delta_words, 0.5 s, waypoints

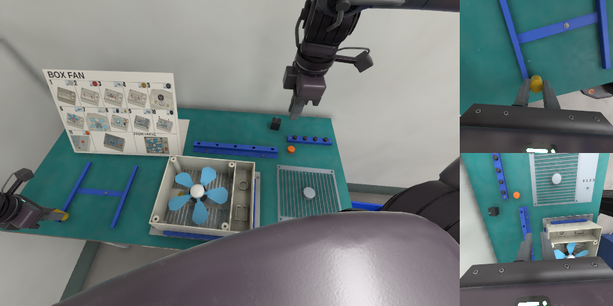R 160 356 347, 0 100 0, -10 0 -100, 15. L -525 597 159, 8 98 17, 90 0 -43, 22. Base. Camera 651, 0 85 53, 100 0 0

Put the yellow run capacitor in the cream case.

R right 1 tipaway 0 L right 36 up 97 away 6 tipaway 0 close 13 B500500500
